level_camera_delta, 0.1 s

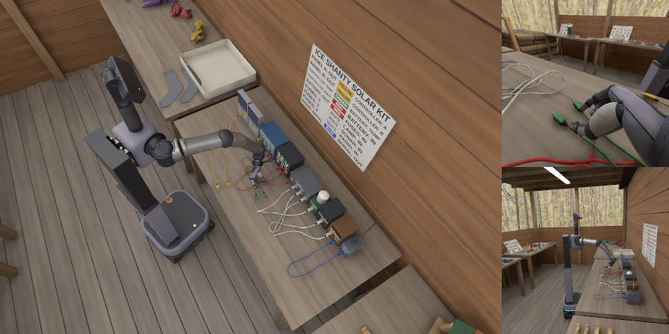R 67 1489 773, 43 72 -54, -78 0 -62, 15, tips 13 20 104, 13 58 105, 5 36 62, -8 34 55. Base. Camera 2340, 1 86 52, 100 -1 0

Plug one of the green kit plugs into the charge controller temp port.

R502522507500500500492t500507499i500494499m500500499r500500500
